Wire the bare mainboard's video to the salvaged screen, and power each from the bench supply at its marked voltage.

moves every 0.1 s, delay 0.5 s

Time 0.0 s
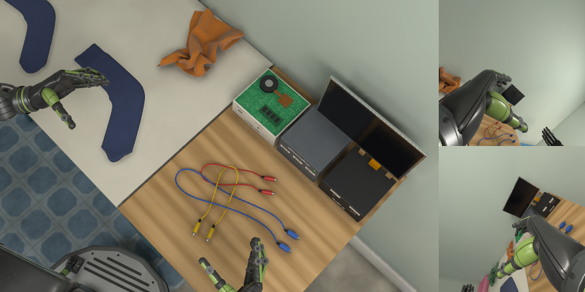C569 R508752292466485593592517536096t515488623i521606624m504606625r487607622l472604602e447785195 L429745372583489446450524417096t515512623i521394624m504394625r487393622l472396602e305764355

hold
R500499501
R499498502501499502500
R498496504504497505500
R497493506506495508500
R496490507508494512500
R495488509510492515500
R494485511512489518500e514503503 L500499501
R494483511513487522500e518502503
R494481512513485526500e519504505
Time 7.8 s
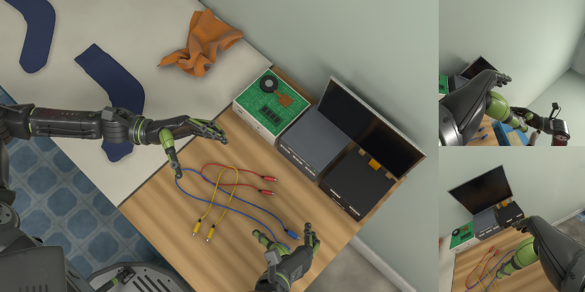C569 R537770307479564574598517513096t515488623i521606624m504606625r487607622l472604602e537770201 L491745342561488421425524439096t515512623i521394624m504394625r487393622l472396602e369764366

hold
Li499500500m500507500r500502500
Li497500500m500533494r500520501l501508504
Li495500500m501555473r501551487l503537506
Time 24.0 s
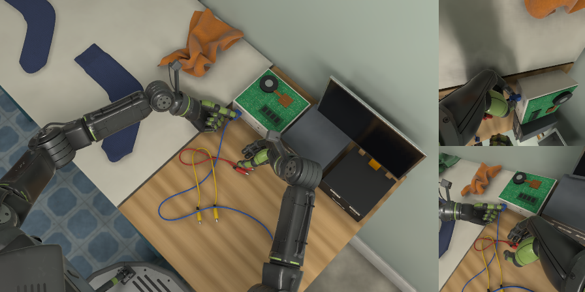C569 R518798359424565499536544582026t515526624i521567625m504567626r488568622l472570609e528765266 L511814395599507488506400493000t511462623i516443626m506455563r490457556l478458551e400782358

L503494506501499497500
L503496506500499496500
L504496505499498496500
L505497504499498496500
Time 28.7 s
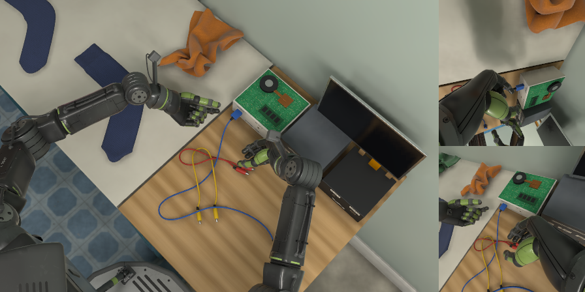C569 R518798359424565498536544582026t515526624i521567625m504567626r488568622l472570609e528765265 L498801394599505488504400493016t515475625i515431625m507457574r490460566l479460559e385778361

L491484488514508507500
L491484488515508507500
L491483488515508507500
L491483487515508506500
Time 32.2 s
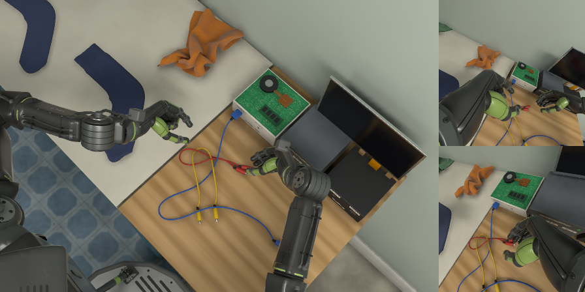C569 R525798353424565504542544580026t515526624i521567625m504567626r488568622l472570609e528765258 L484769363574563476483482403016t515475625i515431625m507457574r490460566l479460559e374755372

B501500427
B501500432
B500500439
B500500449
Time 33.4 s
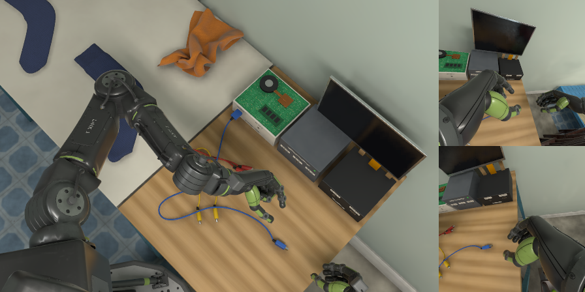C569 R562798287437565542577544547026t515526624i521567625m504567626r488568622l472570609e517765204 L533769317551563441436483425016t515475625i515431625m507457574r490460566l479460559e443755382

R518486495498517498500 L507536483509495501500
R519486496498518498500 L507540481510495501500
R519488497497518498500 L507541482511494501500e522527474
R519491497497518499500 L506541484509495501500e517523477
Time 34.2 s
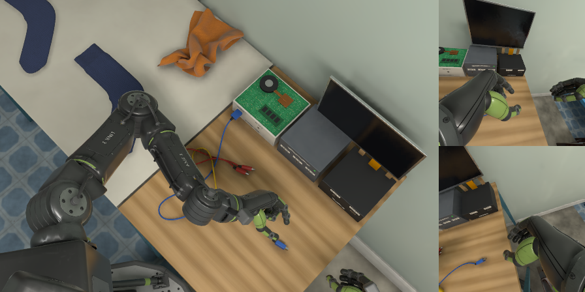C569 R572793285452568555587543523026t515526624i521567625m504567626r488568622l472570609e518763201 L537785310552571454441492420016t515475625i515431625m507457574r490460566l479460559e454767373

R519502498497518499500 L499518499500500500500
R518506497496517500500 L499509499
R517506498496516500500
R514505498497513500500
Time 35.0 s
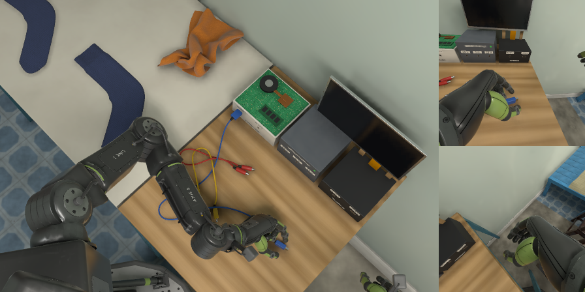C569 R590793284486576564587541471026t515526624i521567625m504567626r488568622l472570609e519758207 L539811305554576465445500416016t515475625i515431625m507457574r490460566l479460559e456779364

hold
L498505505t500499500i500501500
L497511510t500491498i501508498m500499499r500500499
L497514509t500497500i500503500m500499500r500501500
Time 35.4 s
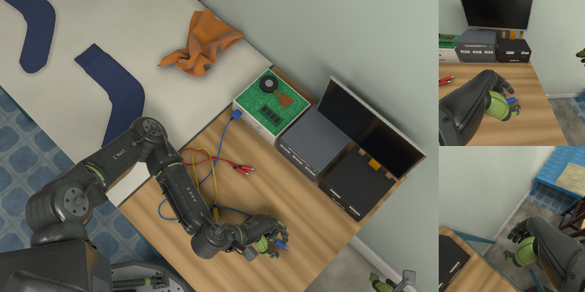C569 R595795283494578563582540458026t515526624i521567625m504567626r488568622l472570609e520756212 L539811305554576465445500416016t515475625i515431625m507457574r490460566l479460559e456779364

L498513505t501489498i501509498m500500499r500500499l500500499
L498511501t500502501i500497501m500500501r500500501l500501500
L499509499i500498501
Li499496501
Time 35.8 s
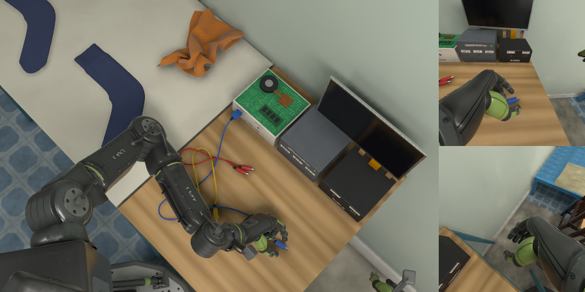C569 R595795283495578562581540458026t515526624i521567625m504567626r488568622l472570609e520756213 L539813307554577465445500416015t515475625i515432625m507457574r490460566l479460559e455779364

L499501499
L499500499t499502500r500500499
hold
Lt498495500i500504500
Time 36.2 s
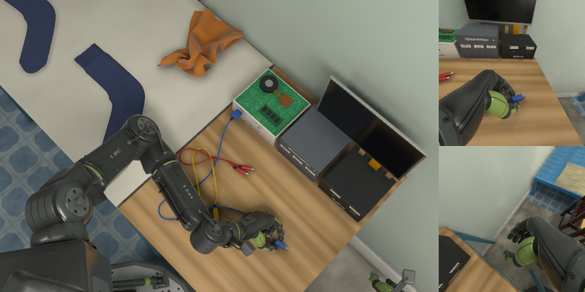C569 R595795283495578562581540458026t515526624i521567625m504567626r488568622l472570609e520756213 L538819309554576465445500416007t516468624i516436625m507457574r490460566l479461559e452780365

Lt499496500
Lt499495500i500505500
Lt499495500i501505500
Lt499495500i501505500
Lt499495500i501505500
Lt499497499i500501500
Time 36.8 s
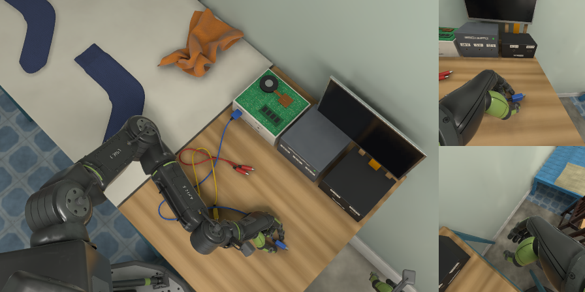C569 R595795283495578562581540458026t515526624i521567625m504567626r488568622l472570609e520756213 L538819309554576465445500416010t516471624i515435625m507456574r490460566l478461559e451780365

Lt499494498i501505498m500500499
Lt499489496i501510496m500500497r500500497l501499498
Lt500486495i502513495
Lm500500497r500500497l501499497
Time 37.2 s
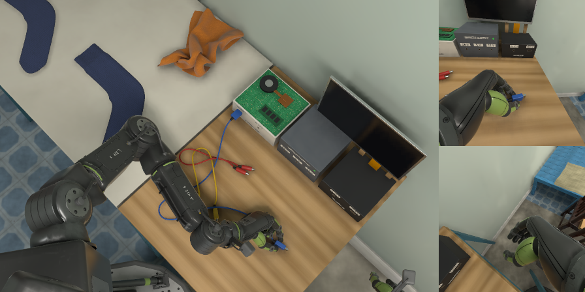C569 R595795283495578562581540458026t515526624i521567625m504567626r488568622l472570609e520756213 L538819309554576465445500416002t517465625i516441626m507456574r490460566l478461559e451780365

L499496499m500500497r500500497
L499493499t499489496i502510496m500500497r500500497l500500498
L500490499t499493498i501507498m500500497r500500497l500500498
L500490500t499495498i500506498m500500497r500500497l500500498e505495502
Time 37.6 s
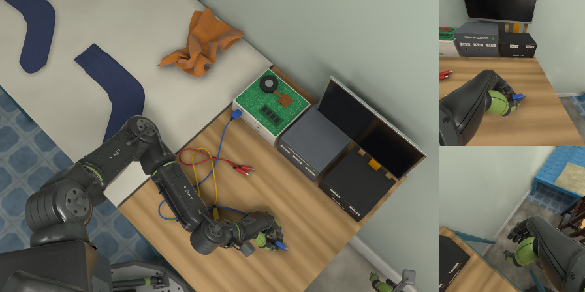C569 R595795283495578562581540458026t515526624i521567625m504567626r488568622l472570609e520756213 L538819309554576465445500416000t517464625i516442625m507456574r490460566l479461559e451780365

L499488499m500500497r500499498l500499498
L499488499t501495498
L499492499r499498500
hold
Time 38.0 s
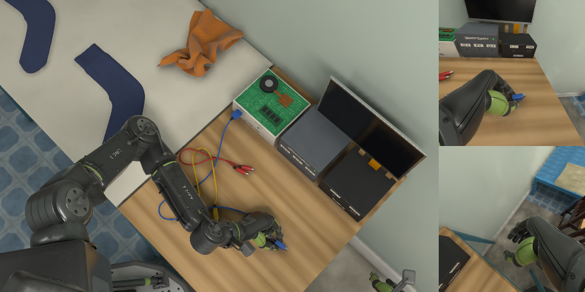C569 R595795283495578562581540458026t515526624i521567625m504567626r488568622l472570609e520756213 L538818309554576465445500416000t516463624i516442625m507456569r490460561l479460555e451780365

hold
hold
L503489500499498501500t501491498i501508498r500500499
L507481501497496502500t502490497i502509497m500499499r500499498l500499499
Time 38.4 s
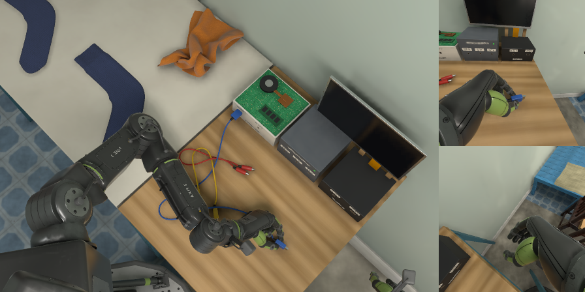C569 R595795283495578562581540458026t515526624i521567625m504567626r488568622l472570609e520756213 L538814309554576465445500416000t515464624i516442625m507456566r490459558l479459553e453778366

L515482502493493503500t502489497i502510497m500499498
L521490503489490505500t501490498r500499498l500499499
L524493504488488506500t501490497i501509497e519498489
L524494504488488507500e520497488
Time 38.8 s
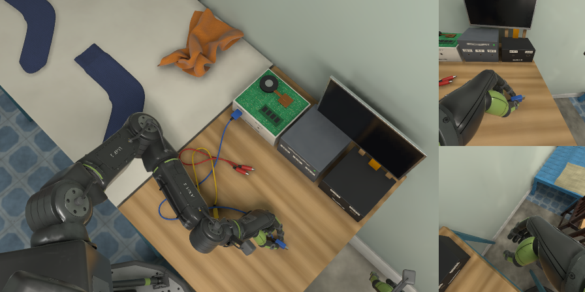C569 R595795283495578562581540458026t515526624i521567625m504567626r488568622l472570609e520756213 L538814309554577465445500416000t516464624i516442625m507456565r490458559l479459553e453778366

L524493504487488506500e518499488
L523494504487488505500e517500487
L521495504487488504500
L520495504487488504500m500500499
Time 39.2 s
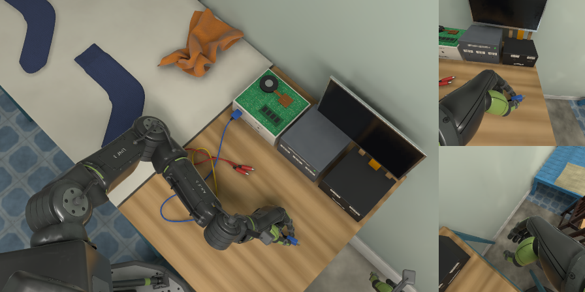C569 R595795283495578562581540458026t515526624i521567625m504567626r488568622l472570609e520756213 L545808310554575462456486411000t516463625i516442625m507455564r490457557l478458551e458778364

L519495504486487504500t502490497i502511496
L517496503486487503500t501491497i501510497
L515497503487488502500t501490497i501511496
L514497503487488501500
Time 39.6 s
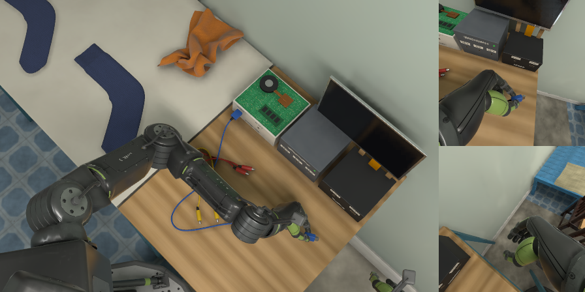C569 R595795283495578562581540458026t515526624i521567625m504567626r488568622l472570609e520756212 L556806312555572457475466409000t516463624i516442625m507455564r490457556l478458551e465777359

L513497502486488500500t502491497i502509497
L511498502486488500500t502489497i502510497
L509499502486488500500t502490497i502509497
L507499501486488499500e501503495
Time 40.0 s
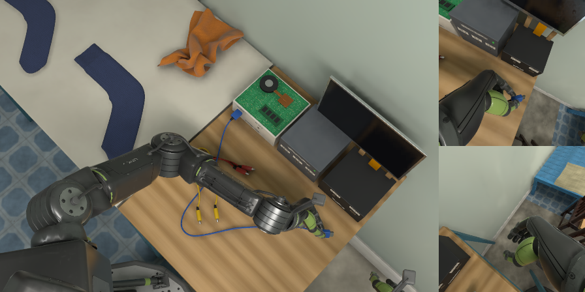C569 R595795283495578562581540458026t515526624i521567625m504567626r488568622l472570609e520756212 L564804314560566454494447416000t516463624i516442625m507455563r490457556l478458551e471777354

L505500500486488498500t501491497
L504500500487488497500
L502501499487488497500e495514489
L501501500486488496500e492519484
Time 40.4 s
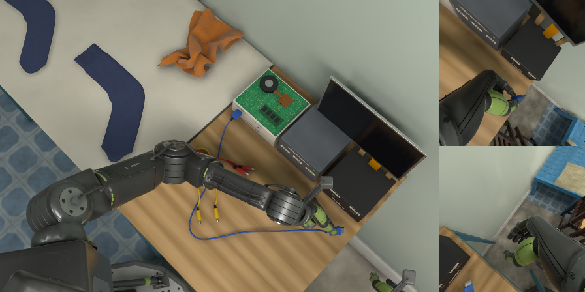C569 R595795283495578562581540458026t515526624i521567625m504567626r488568622l472570609e520756212 L570803315568557453508431429000t517463624i516442626m507455563r490457556l478458551e473779349

L499502499486488495500e490521480
L498502499487487495500e488521478
L497503498488487494500t502489496i501512495e487521476
L496504498488488494500t502491497i501510496e486521476
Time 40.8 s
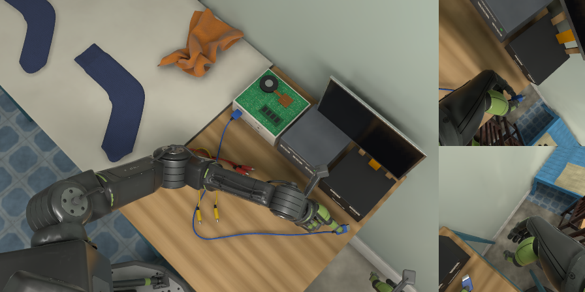C569 R595795283495578562581540458026t515526624i521567625m504567626r488568622l472570609e520756212 L573803316578545456517417447000t517463624i517442626m507455563r490457556l478458551e472781347

L495504498488488493500t502489497e484518479
L494504497488488492500t501490497i501509497e483516482
L494503497488488492500e483517474
L496505498489488493500e485517466
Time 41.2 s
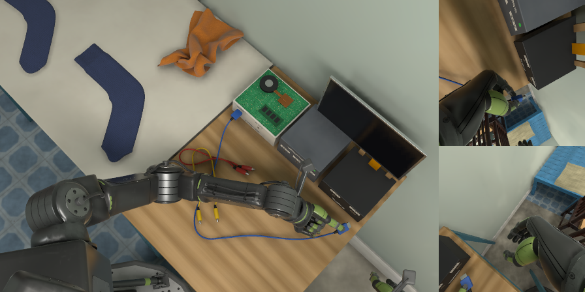C569 R595795283495578562581540458026t515526624i521567625m504567626r488568622l472570609e520756212 L574804316588531463519407468000t517463624i517442625m507455563r490457556l478458551e468790340

L502509504491490494500e492510475
L508512510494494496500e498502489
L510512512497497498500e504498499
L510508511
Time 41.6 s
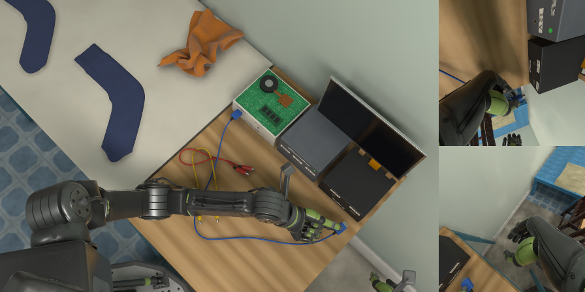C569 R595795283495578562581540458026t515526624i521567625m504567626r488568622l472570609e520756212 L572806315596516476513402488000t517464624i516442625m507455563r490457556l478458551e461798331

L505504507
L501500502
hold
hold
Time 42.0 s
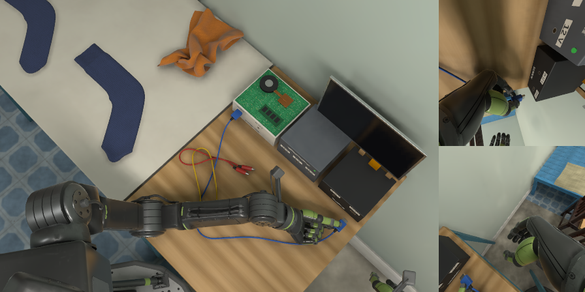C569 R595795283495578563581540458026t515526624i521567625m504567626r488568622l472570609e520756212 L574810318599506486507400501000t517463624i516442625m507455563r490457556l478458551e457803321

hold
hold
hold
L501501500503499498500
